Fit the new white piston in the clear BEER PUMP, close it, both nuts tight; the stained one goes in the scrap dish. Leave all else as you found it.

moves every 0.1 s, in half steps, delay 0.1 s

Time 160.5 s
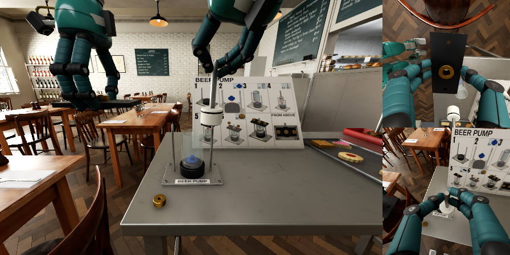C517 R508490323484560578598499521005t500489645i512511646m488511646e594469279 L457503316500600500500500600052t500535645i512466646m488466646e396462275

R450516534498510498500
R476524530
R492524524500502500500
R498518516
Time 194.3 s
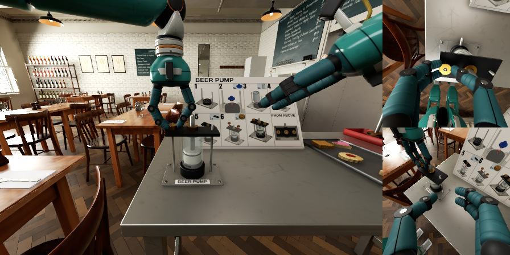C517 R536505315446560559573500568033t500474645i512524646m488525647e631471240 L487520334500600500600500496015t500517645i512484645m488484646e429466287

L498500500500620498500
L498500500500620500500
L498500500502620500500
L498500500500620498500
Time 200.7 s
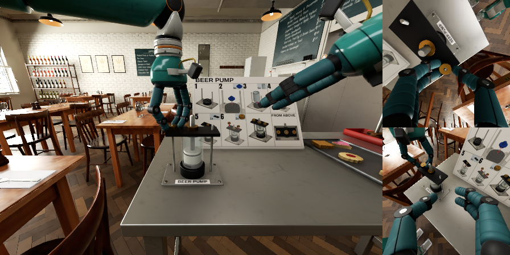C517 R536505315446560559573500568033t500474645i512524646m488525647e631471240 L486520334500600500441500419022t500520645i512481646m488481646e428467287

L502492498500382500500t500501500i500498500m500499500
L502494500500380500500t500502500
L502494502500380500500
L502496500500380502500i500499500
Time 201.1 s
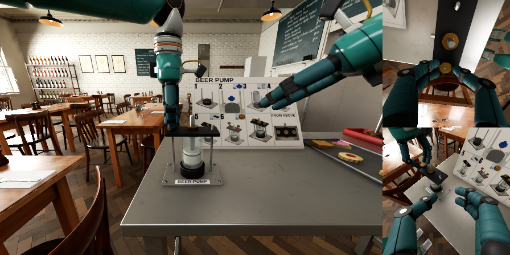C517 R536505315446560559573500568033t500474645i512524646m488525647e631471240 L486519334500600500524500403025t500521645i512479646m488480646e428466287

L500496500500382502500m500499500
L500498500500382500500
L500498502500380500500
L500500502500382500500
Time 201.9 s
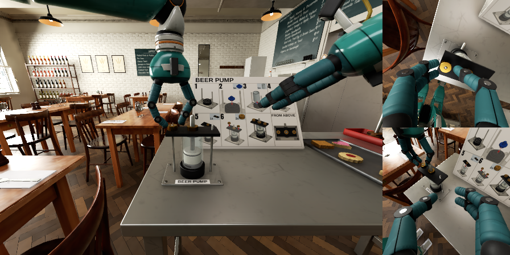C517 R536505315446560559573500568033t500474645i512524646m488525647e631471240 L487518334500600500590500544027t500523645i512479646m488479646e429464287

L498504502498382500500
L500506500498380500500
L500508500500380502500
L498508500500382502500
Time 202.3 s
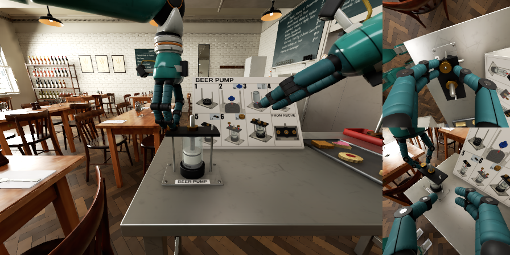C517 R536505315446560559573500568033t500474645i512524646m488525647e631471240 L487518334500600500522500598027t500523645i512479646m488479646e429464287

L498506498500382502500t500496500i500504500m500503500
L498504498500380502500m500504500
L500500500500388500500t500496500i500505500
L500498500500430500500t500497500i500504500m500504500
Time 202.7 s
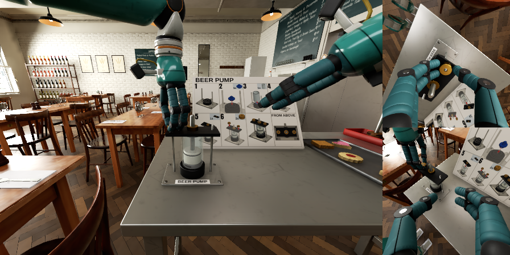C517 R536505315446560559573500568033t500474645i512524646m488525647e631471240 L486520334499600500438500579022t500520645i512481646m488480646e429464287

L500500500500474500500i500501500m500501500
L500500500t500494498i500503499m500503499
Lt500489495i500507497m500507497
L500500500500508500500t500488495i500508497m500508497
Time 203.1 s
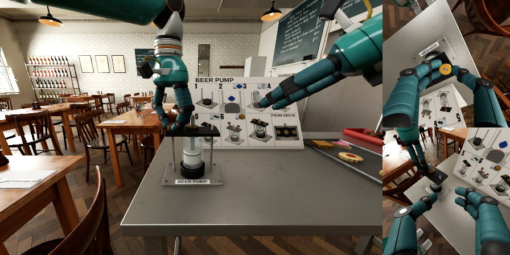C517 R536505315446560559573500568033t500474645i512524646m488525647e631471240 L486520334500600500417500555018t500518645i512483646m488483646e428464287

L500500500500548500500t500488495i500509497m500509497
L502498500500592498500t500489496
L502498500500610498500
L502500500500614500500
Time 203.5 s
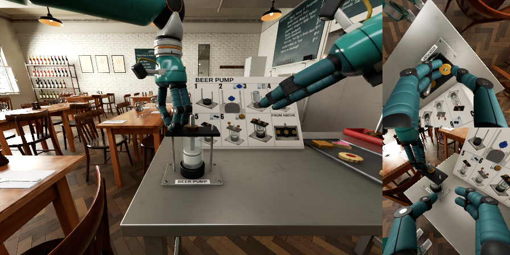C517 R536505315446560559573500568033t500474645i512524646m488525647e631471240 L486520334500600500441500581015t500517645i512484646m488484646e428464287

L502500500500616500500
L500498500500614500500
L500500498500616498500
L500500498500616498500
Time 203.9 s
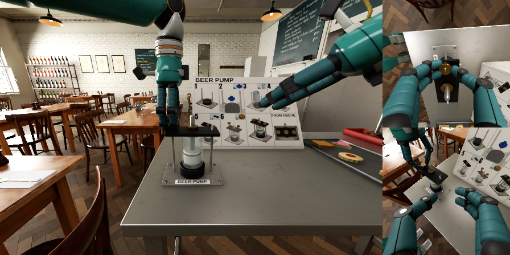C517 R536505315446560559573500568033t500474645i512524646m488525647e631471240 L487520334500600500522500598015t500517645i512484646m488484646e429465287

L500498498500616498500
L500498498502616500500
L500500498502614500500
L500500498500614498500
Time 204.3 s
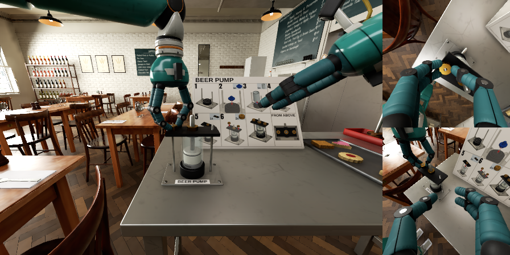C517 R536505315446560559573500568033t500474645i512524646m488525647e631471240 L487520334500600500588500547015t500517645i512485646m488484646e429465287

L500500498500614498500
L498500498500614500500
L498498498500614500500
L498498500500608500500
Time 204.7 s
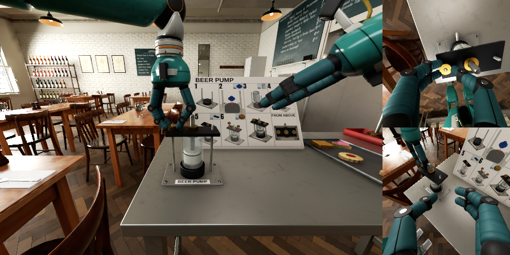C517 R536505315446560559573500568033t500474645i512524646m488525647e631471240 L487520334500600500593500464015t500517645i512485646m488484646e429466287

L498500500500568498500
hold
L500498500500504500500
hold
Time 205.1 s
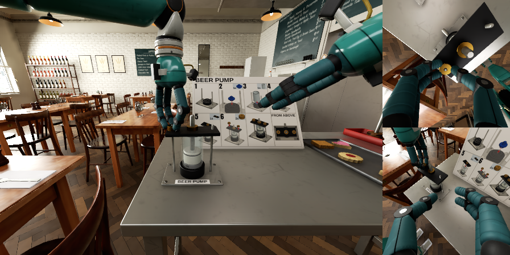C517 R536505315446560559573500568033t500474645i512524646m488525647e631471240 L487520334500600500563500423015t500517645i512485646m488484646e428466287

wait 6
Lt500494498i500504499m500504499
Lt500501500i500501500m500501500
Lt500502500i500498500m500499500
Lt500503500i500497500m500497500
L500498500
Li500498500
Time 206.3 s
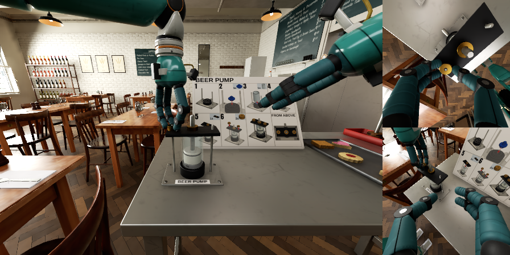C517 R536505315446560559573500568033t500474645i512524646m488525647e631471240 L487520334500600500563500423020t500520645i512483646m488483646e429466287

L500500500t500501500i500497500m500498500
Lt500501500m500498500
L500492500t500501500
L500476500t500501500
L498454500i500499500
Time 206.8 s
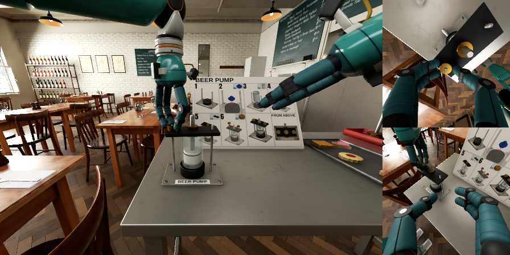C517 R536505315446560559573500568033t500474645i512524646m488525647e631471240 L487519334500600500563500423025t500522645i512479646m488480646e429466287

L496434498m500499500
L486438490508498492500t500504500i500496500m500496500
L468462478520496480500
L456482470528494470500
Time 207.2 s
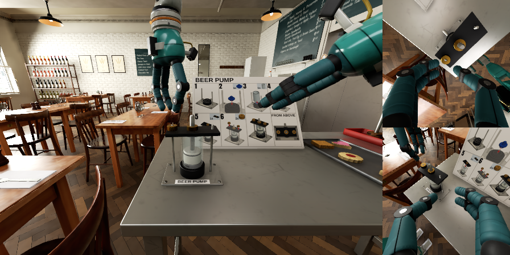C517 R536505315445560559573500568033t500474645i512524646m488525647e631471240 L486507333502600503564501423027t500523645i512478646m488479646e426460286

L450490464532492462500
L444496458538492458500
L438502452540492456500
L436504450542492454500
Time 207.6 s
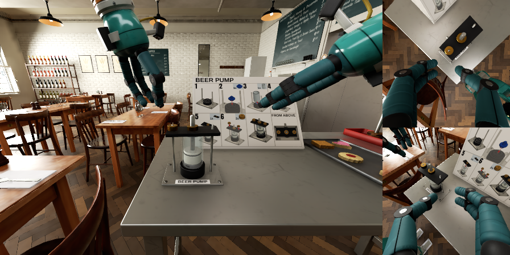C517 R536505315445560559573500568033t500474645i512524646m488525647e631471240 L475505326527592528568502427033t500526645i512475646m488476646e395463274

L436504450544492452500
L448504456536494460500
L466502468524498472500
L486500486512500486500
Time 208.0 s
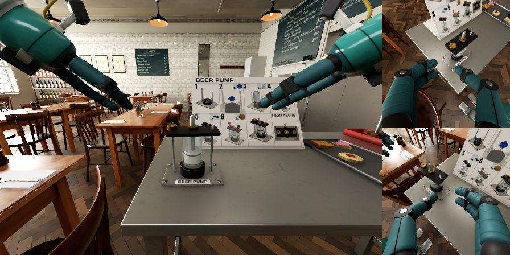C517 R536505315445560559573500568033t500474645i512524646m488525647e631471241 L463505317551566555573501432033t500526645i512475646m488476646e369468247

L496500496
L500500500500500498500
L500502500
hold
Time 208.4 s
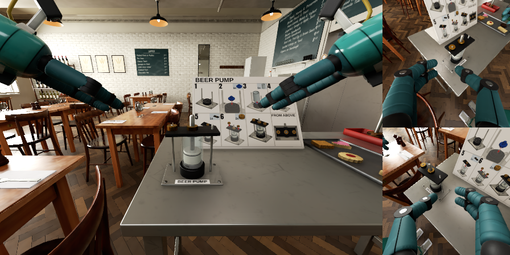C517 R536505315446560559573500568033t500474645i512524646m488525647e631471240 L461505315555560559573500432033t500526645i512475646m488476646e365468240

hold
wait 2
L500502500
hold
hold
